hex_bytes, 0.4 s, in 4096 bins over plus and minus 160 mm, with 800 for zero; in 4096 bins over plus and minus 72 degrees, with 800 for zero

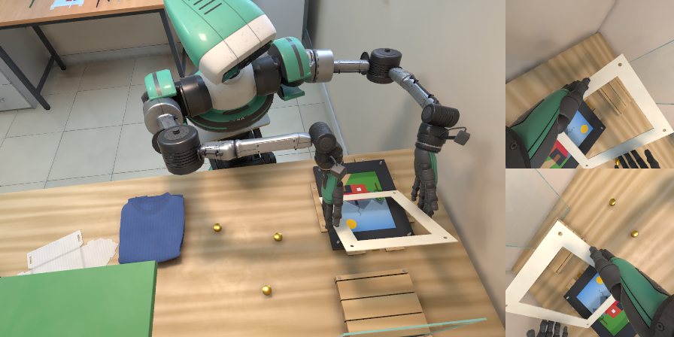R 229 727 376, 83 54 -16, -55 75 -37, 29, tips 55 104 74, 27 142 98, 4 153 102, -17 143 99, -39 122 86. L 339 730 397, -77 47 -42, -63 -65 42, 29, tips 56 -104 74, 27 -143 97, 4 -153 102, -18 -146 97, -40 -121 87. Base. Camera 922, -5 82 57, 100 6 0

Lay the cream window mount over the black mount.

4F384A8D68026FB973B1D8008008008008008008038097D67F98177F18008008004F07CC7857FC6F4687B2E8008008008037D37BD8008008007F47EE7EB800800800800800800
